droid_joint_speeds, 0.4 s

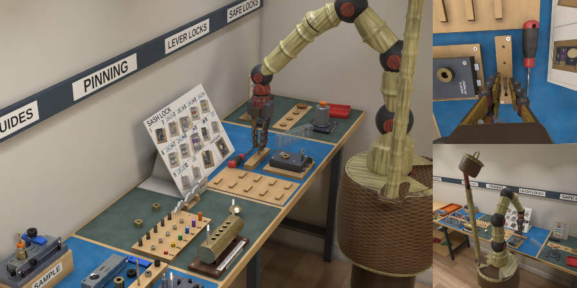R joints -5 4 33 102 0 41 -86, 523 43 71, 1 1 -100, 100 0 1, 17. Torso joints 174. Base. Camera -401 2091 1137, 43 -79 -43, -88 -48 0

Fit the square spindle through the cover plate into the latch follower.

[0.00, 0.00, 0.00, 0.00, 0.00, 0.00, 0.00, 1.00, 0.000, 0.000, 0.000, 0.000]
